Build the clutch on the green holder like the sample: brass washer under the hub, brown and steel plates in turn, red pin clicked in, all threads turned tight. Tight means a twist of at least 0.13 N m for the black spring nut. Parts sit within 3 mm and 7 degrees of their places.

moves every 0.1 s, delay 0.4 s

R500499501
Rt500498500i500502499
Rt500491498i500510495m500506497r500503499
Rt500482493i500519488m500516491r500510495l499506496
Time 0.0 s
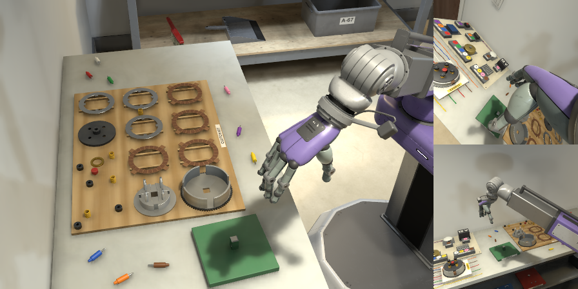C542 R537668409500600500410500457093t515490622i521603619m504605623r487605619l472601598e573629443

Rt500478486i500522483m500518487r500518489l498514489
Rt498483487m500516487r500520485l497519482
Rt498490490i500509490m500513488r500515487
Rt501496494r500506493l499507492
Ri500502498r500505495l499504494
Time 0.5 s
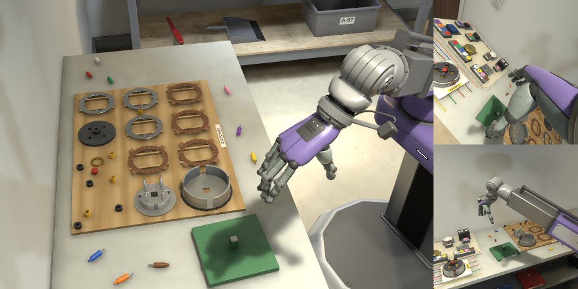C542 R537668409500600500410500457093t515477618i521618612m504616617r487612617l471605596e573629443

hold
R500497502
R500492502r500501499e500493500
R501485502e500486501
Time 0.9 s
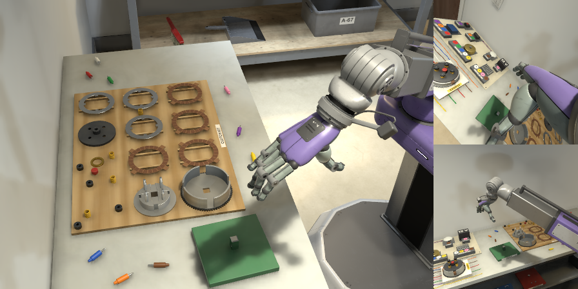C542 R537668409500600500410500457093t514463605i521630599m504631604r487629602l468621580e573629443

R501478501e500478499
R501473501e500474499
R500468501e500470499
R500471502e499473500
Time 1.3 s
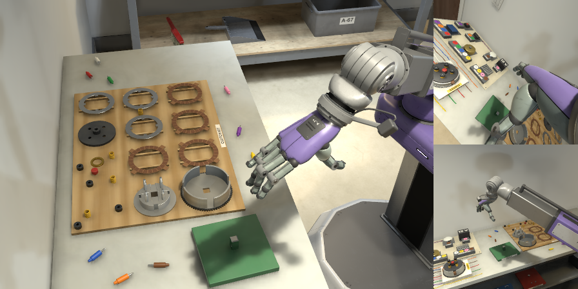C542 R537667409500600500410500457093t515463605i521630599m504632603r487632600l468624577e573628443

R500475502e499477500
R500477502e500478500
R500477501e500477499
R500476501e500476499
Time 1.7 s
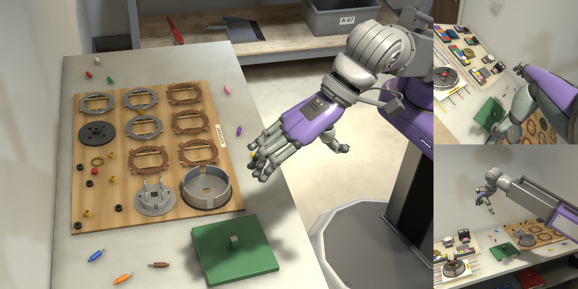C542 R537655409500600500410500457093t515463605i521630599m504632603r487632600l468624577e573618443

R500474501e500475499
R500473502e500474499
R500474502e500475500
R501477502e501478500
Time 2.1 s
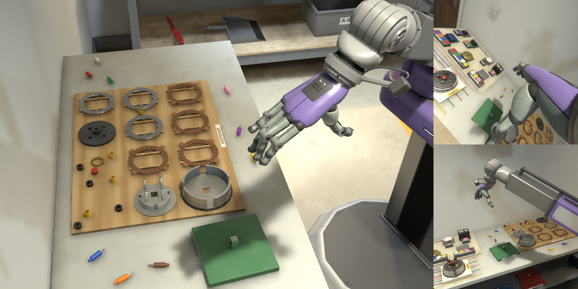C542 R537647409500600500410500457093t515463605i521630599m504632603r487632600l468624577e573609443

R501481501e501481500
R500487501e500487500
hold
R500498502
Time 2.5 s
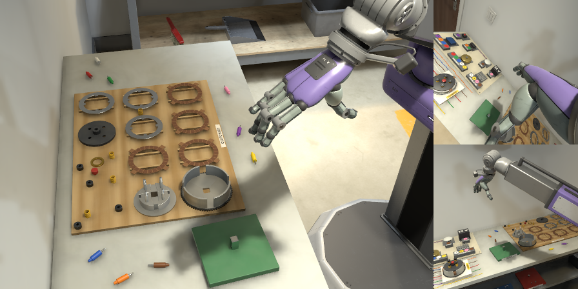C542 R537636409500600500410500457093t515463605i521630599m504632603r487632600l468624577e573599443

hold
hold
hold
hold
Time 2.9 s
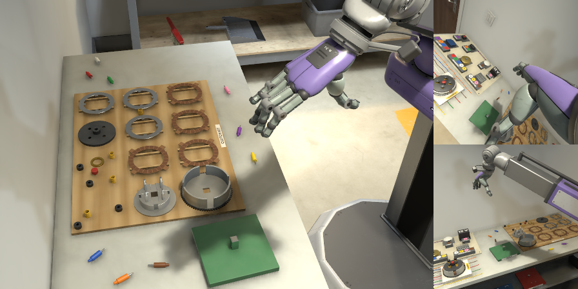C542 R537632409500600500410500457093t515463605i521630599m504632603r487632600l468624577e573594443

B503495500
B510486500
B518474500
B526463500
B532455500
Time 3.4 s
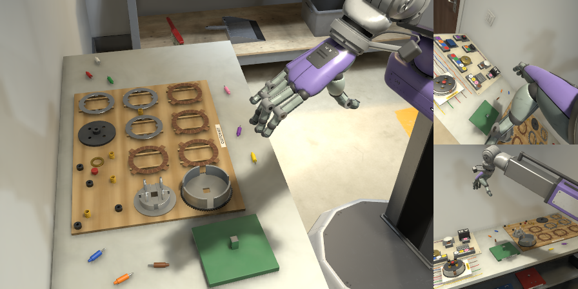C542 R537632409500600500410500457093t515463605i521630599m504632603r487632600l468624577e573594443

B535450500
B536448499
B535449499
B533454500
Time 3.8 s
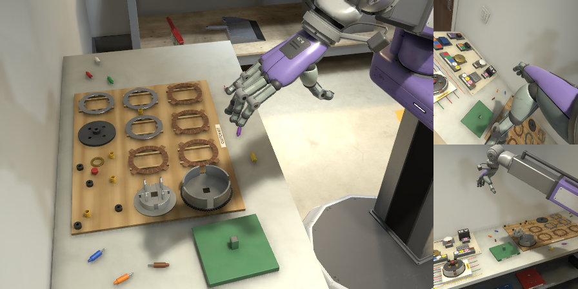C542 R524632417500600500410500457093t515463605i521630599m504632603r487632600l468624577e563594449

B528461500
B520471500
B512482500
hold
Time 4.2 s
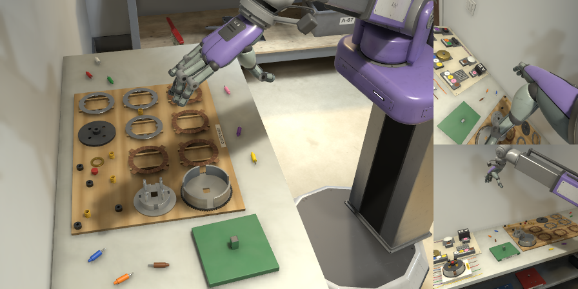C542 R501632429500600500410500457093t515463605i521630599m504632603r487632600l468624577e541594461

hold
hold
hold
hold
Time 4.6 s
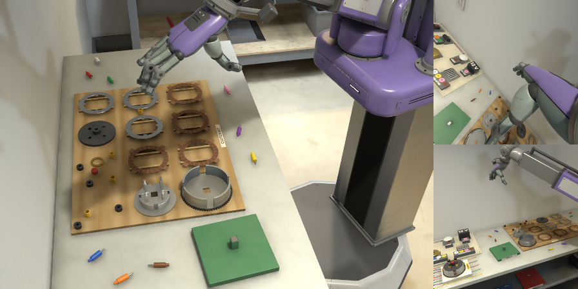C542 R490632436500600500410500457093t515463605i521630599m504632603r487632600l468624577e528594469

hold
hold
R501508506500502500500t500501501i500499501m500499501r500498501l501499501
R501518511500504500500t500504503i500495504m500495504r500495504l502497505
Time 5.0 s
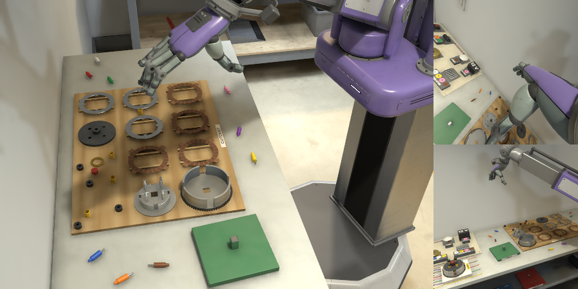C542 R491632435500600500410500457093t515463605i521630599m504632603r487632600l468624577e527594469

R501532519500507500500t500505504i500498502m500498501
R501543524500511500500t500520512i499490506m500494503r500497503
R502554529500516500500t500501501i500498502m500498502l500500501
R502560532500519500500t500510506i500494504m500496503
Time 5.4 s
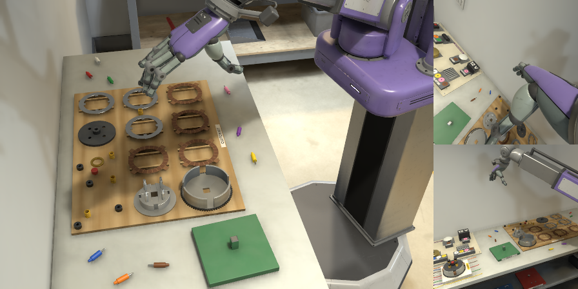C542 R491634436500600500409500458093t515464605i521630600m504631604r487631600l468623578e527594469

R503562533500522500500t500492494i500503499m500501501
R502563534500524500500
R502563533500526500500
R502564534501526500500
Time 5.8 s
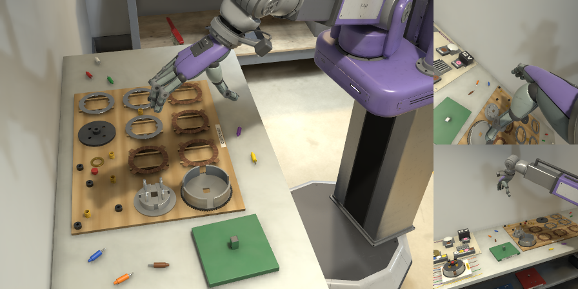C542 R491653445500600500403500474093t515473612i521623604m504626607r487627604l469621581e530609474

R502563534501526500500
R502564534501525500500
R502563532500524500500
R502563530500522500500
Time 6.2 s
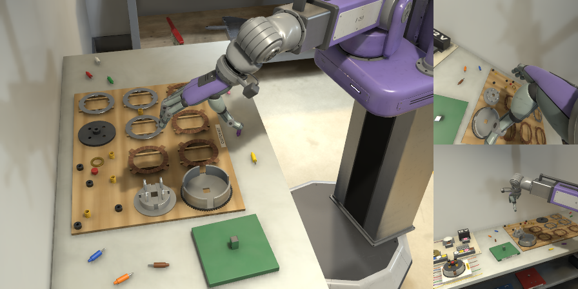C542 R492678458500600499400500507093t515468609i521626604m504627608r487627604l469621581e534631480

R502561525501518500500
R501558520501515500500
R501547512500510500500
R500534506500506500500
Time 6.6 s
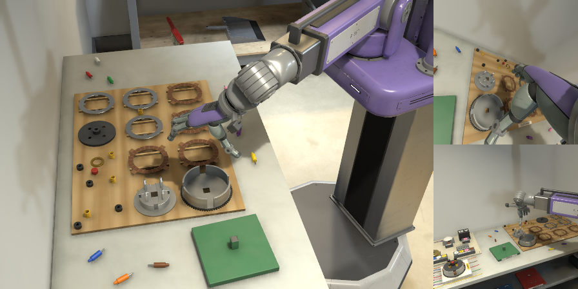C542 R493703471500600499408500539093t515468608i521626604m504627608r487627604l469621581e535652483

R500519502
R500508501
hold
hold
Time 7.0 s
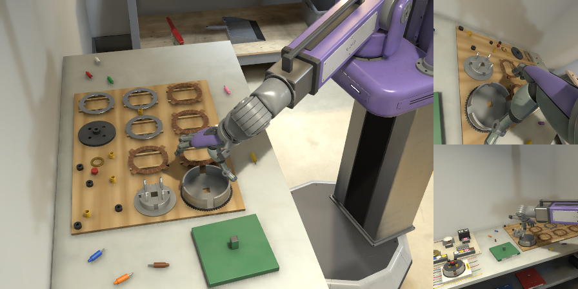C542 R493725477500600500417500555093t515468608i521626604m504627608r487627604l469621581e534670485

hold
hold
hold
hold
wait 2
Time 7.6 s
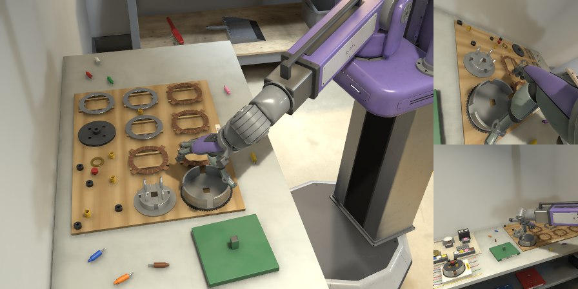C542 R493728477500600500417500556093t515468608i521626604m504627608r487627604l469621581e534675484

hold
R500499502
hold
R500498502
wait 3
R500509501
R501518500
R501522500
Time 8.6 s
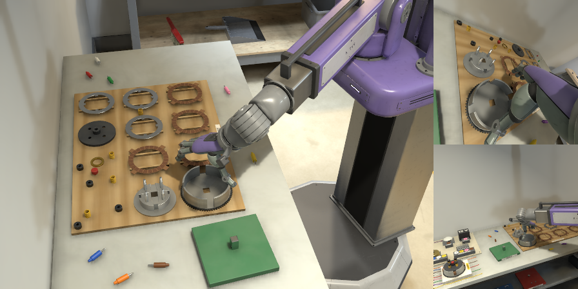C542 R493728478500600500417500556093t515468608i521626604m504627608r487627604l469621581e534674485

R501518501
R500510501
hold
hold
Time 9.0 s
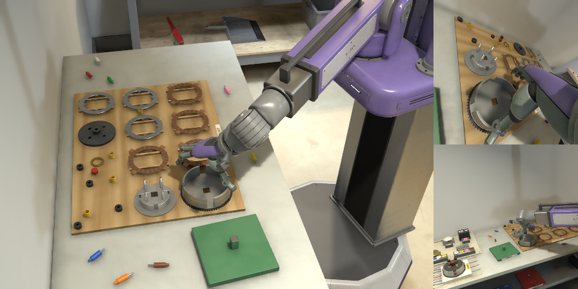C542 R493733477500600500417500556093t515468608i521626604m504627608r487627604l469621581e534677484

hold
Rt500504502i500496503m500496503r500497503l501497504
Rt500504505i500494504m500495504r500495504l502496505
Rt500505505i500495504m500495504r500495504l502496505
Rt500504504i500496504m500495504r500495504l501495505
Rt500502502i500497503m500495504r500496504l501495505
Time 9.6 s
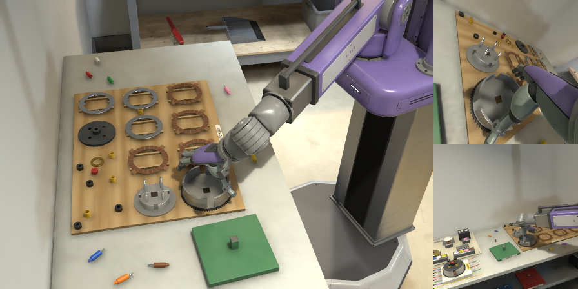C542 R494736477500600500417500556093t515468608i521626604m504627608r487627604l469621581e534681484

Rt500499499i500495504m500495504r500496503l501496504
Ri500494504m500495503r500494504l500496504
Rt500499498i500494504m500495503r500494504l500496504
Ri500494503m500495503r500495503l500496504
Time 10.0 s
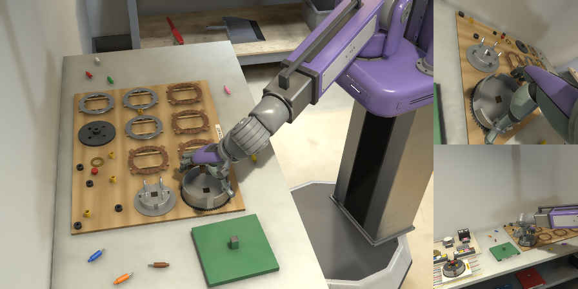C542 R494736477500600500417500556093t515473613i521620608m504621612r487622609l471616587e534681484

Ri500499500m500496503r500495503l500495503
Rm500496503r500495503l500496503
Rm500496503r500496503l500496503
Rm500499500r500497502l500498501
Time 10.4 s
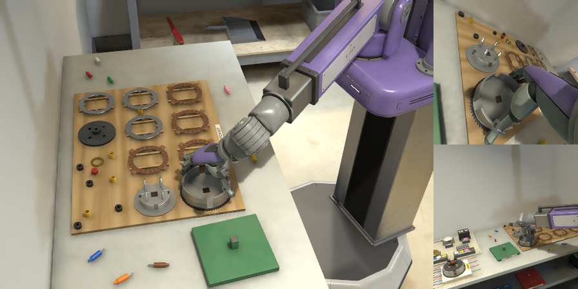C542 R493736477500600500417500556093t515472612i521614613m504615617r488615614l471610592e534681484

Rt501514508i500493503m500495501
Rt502529513i500485505m500490501
Rt502541512i500479506m500486502
Rt502537509i500479505m500484502r500499500
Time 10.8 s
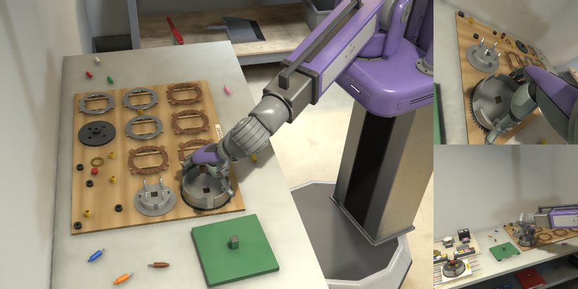C542 R493736477500600500417500556093t515472611i521613613m504611620r488610617l471605596e534681484

Rt500538508i499473507m501478504r500491503l500498501
Rt498540504i499472507l500496502
Rr501493502
R500501501t496540504r501493502
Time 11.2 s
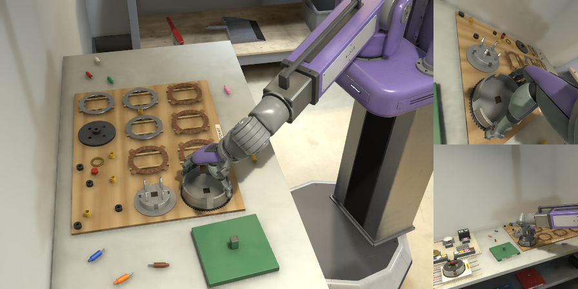C542 R494736477500600500417500556093t516480618i521611614m504610620r488608618l471604597e534681484

hold
hold
hold
Rt496538505m501479503r501492502
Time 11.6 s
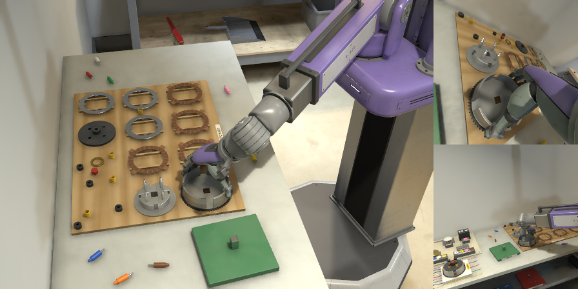C542 R493736477499600500417499556093t517480618i521610615m504608622r487605619l472600599e534681484

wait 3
R500498501t495537505m501478502
R500496501
R500490501t494536504i500472506r502491502
R500484501
R501475498t494535505i499473506
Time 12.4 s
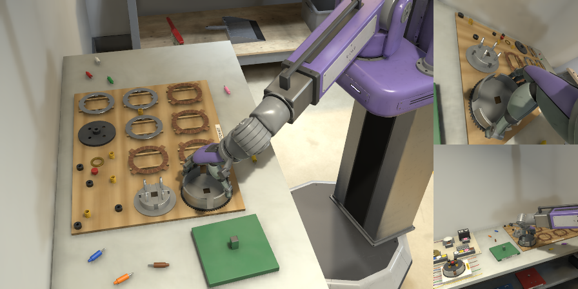C542 R494736477499600501417499556093t516481618i521610615m504608622r487605619l472600599e535681484

R503467493
R508464481500498500500
R512466468
R517476453500497500500m501477502r501490503
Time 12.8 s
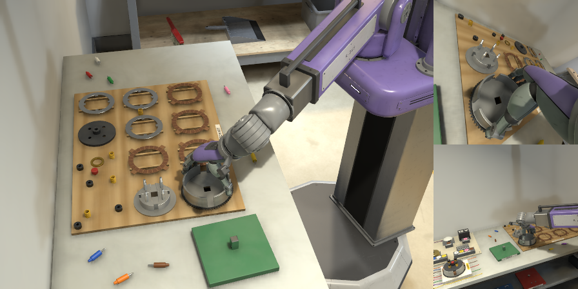C542 R494733477500600500417500556093t515480619i522609616m504608622r488604619l471600599e534679484

R520486444500496500500
R522495439499496500500t497535505
R522498441499496500500
R520502448
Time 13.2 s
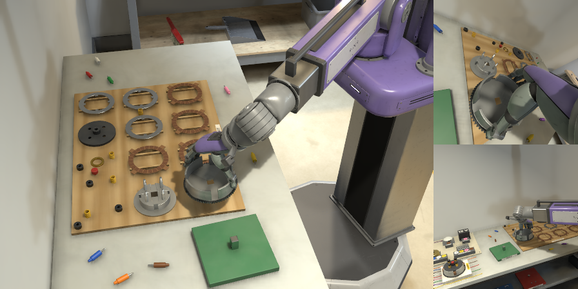C542 R496721470500600500416500555093t514480618i522609616m504608622r488604619l471600599e536669478

R517504456499498499500
R511510471
R506512483499499500500
R503510494t498536505i498473505
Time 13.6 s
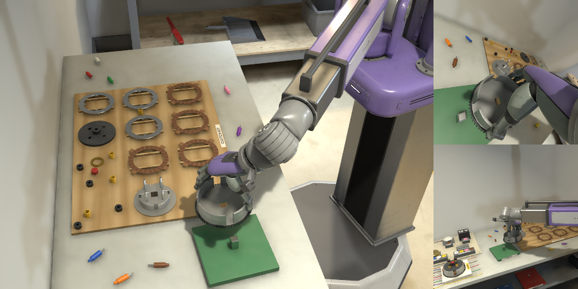C542 R504718447499600500414499551093t514480618i522609616m504608622r487604620l471600599e542667458

R502504498
hold
hold
hold
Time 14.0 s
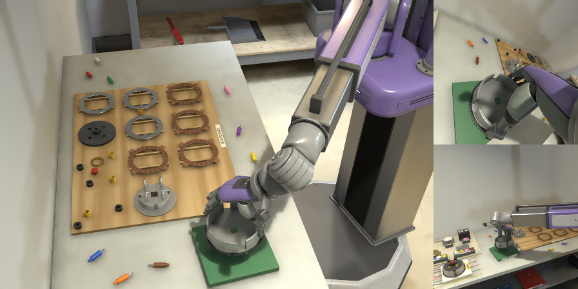C542 R509722433500600500413500549093t514480618i522609616m504608622r487604620l471600599e546670446

Rm502477502r502489503
hold
hold
hold
R500499502500499501500
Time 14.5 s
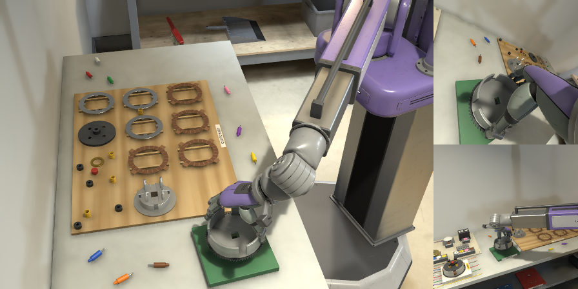C542 R509724433500600500413500549093t516480618i521609616m504607622r487604620l471600599e546671445

R500501503499498503500
R501502504498498504500
R501503503
R501504502
R500504501
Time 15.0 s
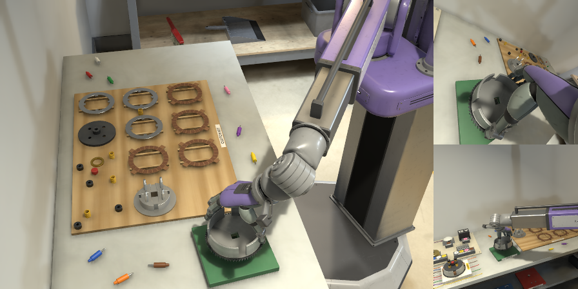C542 R509724433499600500413500549093t516480618i522609616m504607622r488604620l471600599e546672446

R500504502
R500504502
R500504501
R500504501
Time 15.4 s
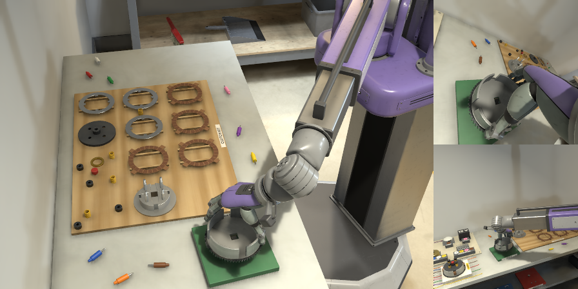C542 R509726433496600498412497547093t516480618i522609616m504607622r488604620l471600599e548674447

R500504501
R500504501
R500504501
R500504501
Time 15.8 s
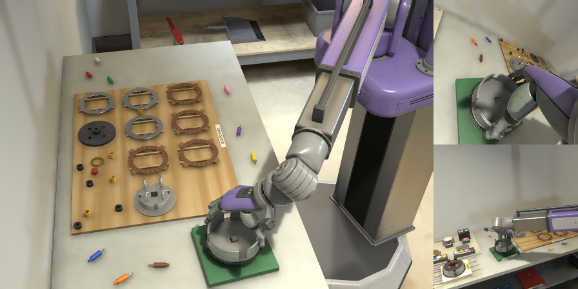C542 R509729433496600498412497547093t516480618i522609616m504607622r488604620l471600599e548676448

R500504501
R500504501
R500504501
R500503502
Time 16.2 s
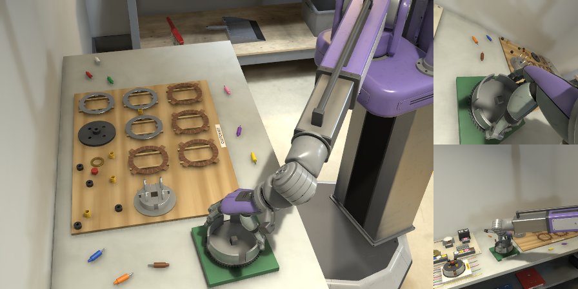C542 R509731433496600498412497547093t516479618i522609616m504607622r488604620l471600599e548678447

R500502502t495536505i498474505m501476502r503489503
hold
R500498501
hold
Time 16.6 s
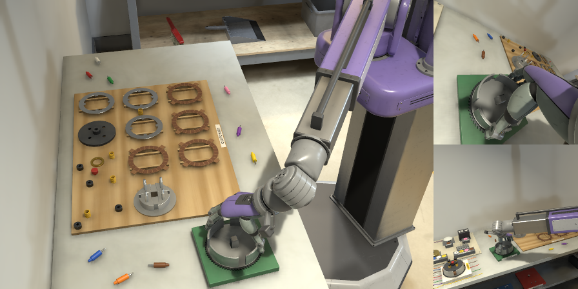C542 R509734433496600498412497547093t516479618i521609616m504607622r488604620l471600599e548680447

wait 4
R500499501t497535506i498478505m501480503r502491502l501499501
Rt497513504i499491503m501492502r501496501l500500501
Rt500499500i500501500m500500499r500501500
Rm500500499l499502499
Rt500500499i500500499m500500499
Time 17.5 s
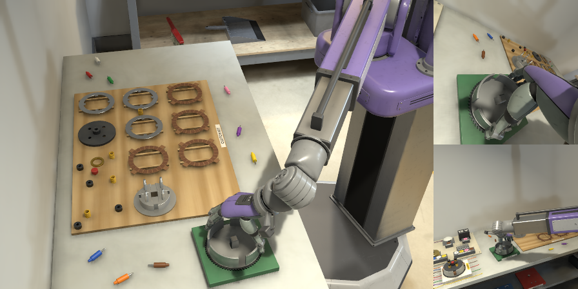C542 R509734433496600498412497547093t516479618i522609616m504607622r488604620l471600599e548680447

Rt500500499i500500499m500500499r500500499l500502498
Rt500499498i500502498m500502499r500503498l500503498
Rt499497497i500506496m500507496r500507496l501504497
Rt497495496i499508494m500511493r500512492l500509493
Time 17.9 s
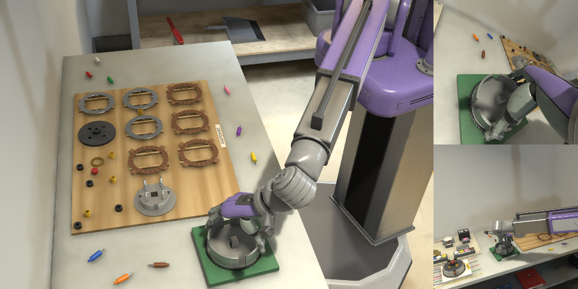C542 R509734433496600498412497547093t517477618i522611615m504609621r488606619l471600599e548680447

Rt496493494i499510493m500511492r500513491l499512490
Rt498495492i500508494m500508493r500508494l499509492
Rt500499496i500504497r500507495l500506495
Rt502501499i500500499l500504495
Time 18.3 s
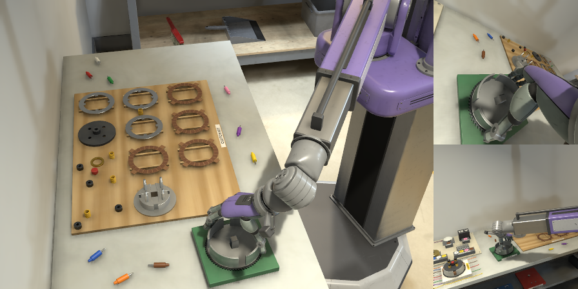C542 R509734433496600498412497547093t517476616i522613613m504612620r488609617l471604597e548680447

hold
Rt502500500
Rt501500500l500501499
hold
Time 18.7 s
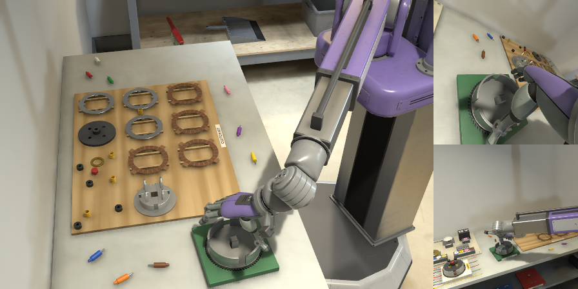C542 R509734433496600498412497547093t513470609i521624606m504623611r488622609l471615588e548680447

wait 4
R500496501
R500492501
R500487502
R500484501
R500487501
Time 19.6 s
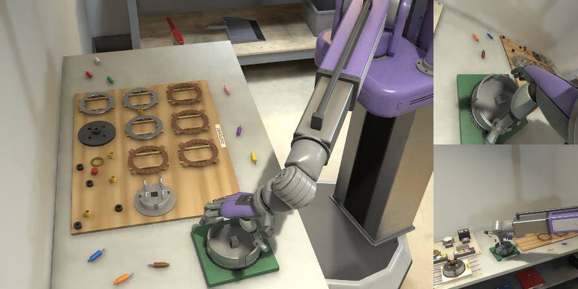C542 R509734433496600498412497547093t515471610i521622606m504624610r488625607l470618584e548680447

hold
hold
hold
Ri500500501
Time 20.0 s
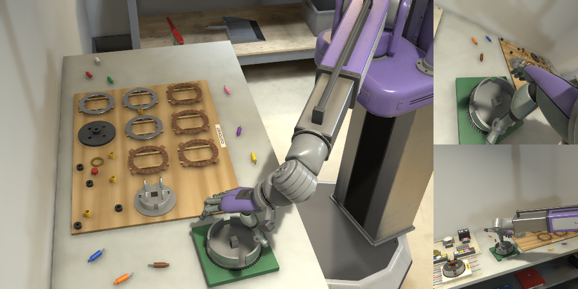C542 R509729433496600498412497547093t515471610i521622606m504624610r488625607l470618584e548677448

Rt500502504i498496504m500489504r500496502
Rt503508509i496490509m499459507r499475509l500489510
Rt500514511i495484511m500431494r500431501l505454519
Rt502515507i496485508m502432478r502420479l508428505
Rt499510503m503456474r504439468l510432480
Rl508459470
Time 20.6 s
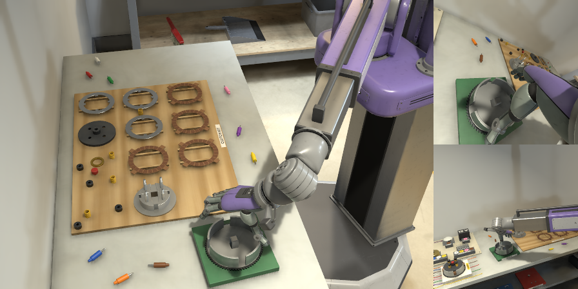C542 R509728433496600498412497547093t515472612i520620608m504617613r488622608l470618584e548676447

Rt500503500m501494492r501492488l505485478
Rt501501500m501496494r501499493l502497494
R499496502499499500500t499504500i500497501r501498493l501498495
R498488503499498500500t499506500i500494502
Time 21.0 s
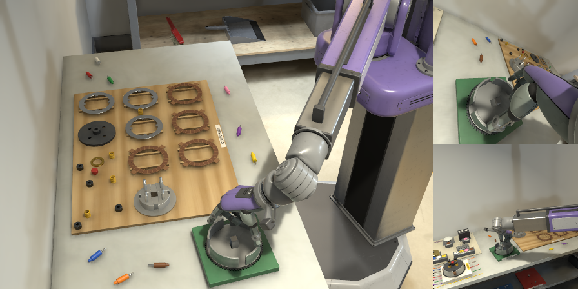C542 R509728433496600498412497547070t516488622i515604618m506542595r490537590l479541587e548676447

R493480507500496500500t499509500i500492503
R484474514500492500500t500510500i500492502
R472476523500488500500t500510498i500492502
R460481533500484500500t500511491i500492497
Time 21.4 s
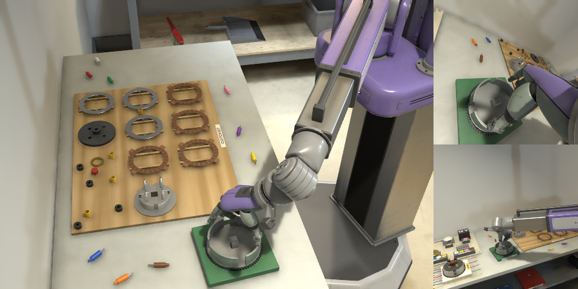C542 R509728433496600498412498547063t516492622i515602619m507537587r491533580l481533572e548676448

R452489539500481500500t500511487i500490491
R449495541500478500500t500509487i500490485
R448498542500476500500t500505493i501491487
R447499543500474501500t500505496i500497493
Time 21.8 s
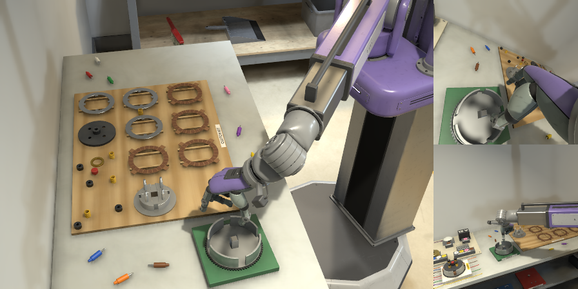C542 R501719439497600497407498536045t516504621i515592622m507537587r491532578l482532570e544668455

R447499543500473501500t500503499i500500501
R447499542500472501500t501511497i501492499m500499497r500499497l501500498
R447499542501471500500t500501500i500498498m499500500r500500499l501500500
R447499543501471501500t500506499i501493497m500499499r500499498l501500499
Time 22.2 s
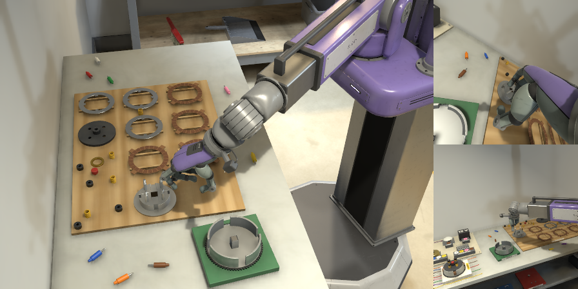C542 R482717455499600497400499506028t516515607i516579607m507537587r491532578l482532570e529666475

R447499543500472501500t500495501i500503499m500500501r500500501l500500502
R448499542500472501500m500500501
R448499542500472500500
R448499542500473501500
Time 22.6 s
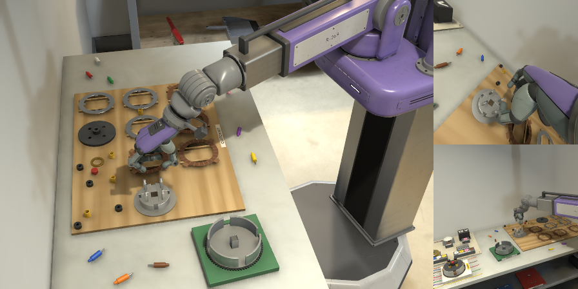C542 R464717469500600498404499473018t516522605i516575606m506536585r491531577l482532569e510666497

R448503542500475501500
R450510541501477501500
R454520537501480500500
R466531528500483501500
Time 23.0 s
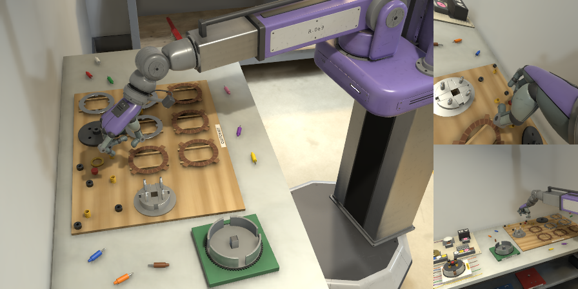C542 R443717485500600498421499439024t516518606i516577605m506536587r491531578l482532571e486666517

R478537519500487501500
R490534509500492501500
R497525504501496500500
R500514501
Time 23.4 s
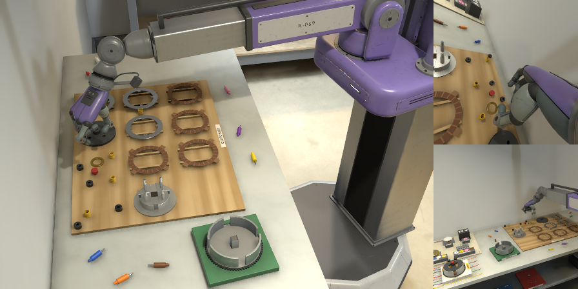C542 R424721501501600499444499417024t516518606i516578605m506536587r491531578l482532571e460669533

hold
hold
hold
R501499501
